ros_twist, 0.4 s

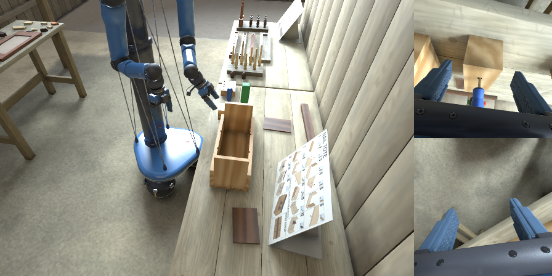R 329 -243 159, 12 -1 -99, 0 100 -1, 80. L 419 60 98, 49 30 -82, -52 85 0, 92. Base. Camera 1163 -901 993, -46 55 -69, 77 64 -1

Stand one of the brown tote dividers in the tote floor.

right_twist: {linear: {x: 0.000, y: 0.000, z: 0.000}, angular: {x: 0.00, y: 0.00, z: 0.00}}
right_gripper: {position: 0.080}
left_twist: {linear: {x: 0.073, y: 0.048, z: -0.112}, angular: {x: -0.01, y: 0.02, z: 0.00}}
left_gripper: {position: 0.092}
cmd_vel: {linear: {x: 0.000, y: 0.000}, angular: {z: 0.000}}
